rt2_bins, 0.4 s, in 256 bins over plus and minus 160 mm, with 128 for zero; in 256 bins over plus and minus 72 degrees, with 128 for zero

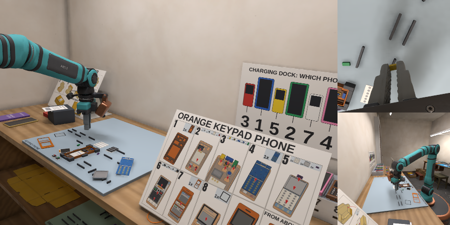R 604 210 68, 1 0 -100, 84 55 0, 11. Base. Camera -113 -776 496, 77 57 -28, 61 -79 5

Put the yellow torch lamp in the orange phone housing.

0 84 69 122 128 128 83 233 128 128 128
